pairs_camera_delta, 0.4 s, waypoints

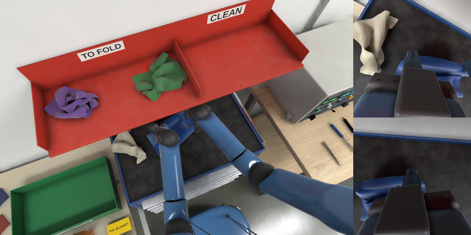R 15 -36 1049, -37 -8 93, 78 -57 26, 4. L -114 62 1002, -37 -9 92, 78 -57 26, 4. Base. Camera 991, -2 -44 -90

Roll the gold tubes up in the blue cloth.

R: position x=+17 y=+14 z=-21 rotation rx=+4.5 ry=-3.3 rz=+1.5 grip=+1 | L: position x=+17 y=+15 z=-20 rotation rx=+4.6 ry=-3.3 rz=+1.5 grip=+1 | base forward=+0 left=+0 turn_left=+0.0
